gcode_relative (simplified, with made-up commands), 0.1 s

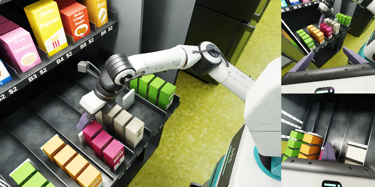R 583 124 84, 35 36 -86, 1 -93 -38, 0. L 282 344 166, 52 -58 -62, -69 -71 9, 128. Camera 279 343 675, 27 -57 -77, -87 -49 5

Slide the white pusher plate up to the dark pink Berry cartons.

T1 G91 G1 X-1.8 Y-3.1 Z8.2 A0.2 B-0.7 C-0.1 S0.3
